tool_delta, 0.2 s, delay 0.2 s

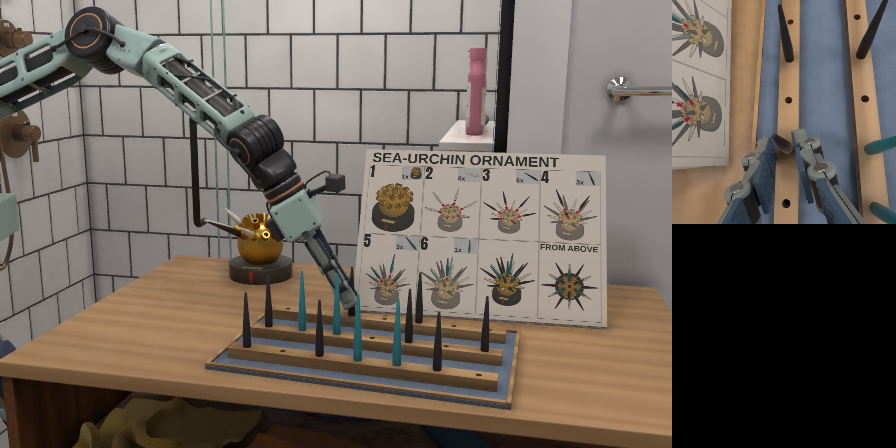R 18 365 1108, 51 86 -2, -3 0 -100, 20. Base. Camera 425, 0 22 98, 100 0 0

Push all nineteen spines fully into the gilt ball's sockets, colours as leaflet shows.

R498501508500500500499 B500500500
